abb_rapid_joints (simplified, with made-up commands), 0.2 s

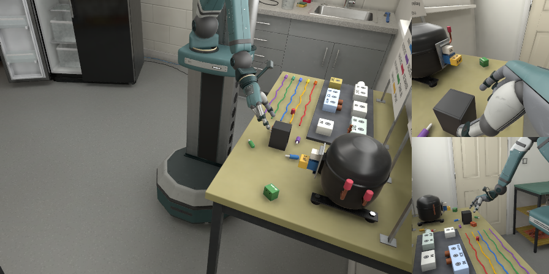R joints -44 29 126 -29 56, 443 419 94, -2 67 -74, 100 4 1, 49, tips 16 3 125, 15 90 126, 6 44 74. Torso joints 628. Base. Camera 1388 559 643, -77 -30 -57, -40 92 5
MoveAbsJ [-43.9,28.6,126.2,-29.1,55.9], v10, fine, tool0;
g_MoveTo 48.7;
Set_thumb [15.6,3.1,124.6];
Set_index [14.7,89.9,125.8];
Set_middle [6.5,43.7,73.7];
Set_torso [628.2];
Set_base [0.0,0.0,0.0];

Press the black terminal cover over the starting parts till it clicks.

MoveAbsJ [-43.3,31.8,129.7,-40.3,62.8], v300, fine, tool0;
g_MoveTo 49.1;
Set_thumb [15.6,2.3,124.6];
Set_index [14.8,90.0,125.8];
Set_middle [6.5,43.7,73.8];
